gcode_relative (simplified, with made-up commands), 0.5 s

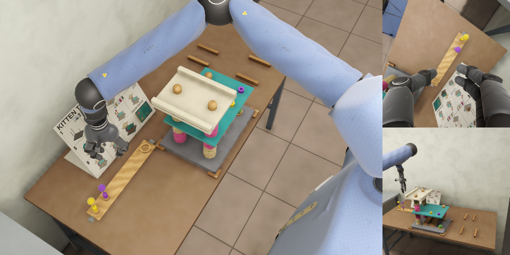R 806 130 298, 0 0 -100, 80 60 0, 42, tips 0 -33 177, 15 32 178, -15 31 178. Base. Camera 112 474 1501, 37 -42 -83, -76 -65 -1

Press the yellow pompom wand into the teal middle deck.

G91 G1 X2.4 Y92.7 Z-77.2 A-0.1 B0.3 C8.4 S41.8
